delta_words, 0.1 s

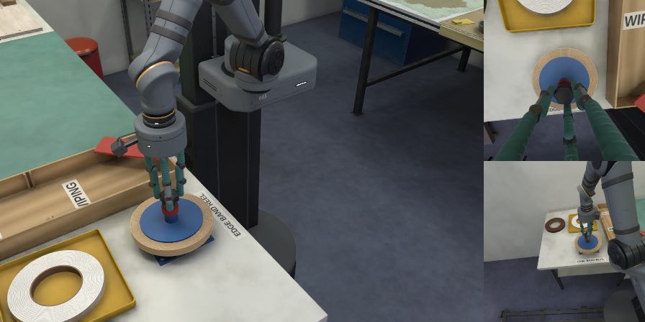R -160 711 805, 0 100 0, -94 0 35, 42. Base. Camera 833, 0 61 80, 100 0 0

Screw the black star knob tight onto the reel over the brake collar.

R left 1 up 1 tipnear 1 ccw 7 open 12 B500500500
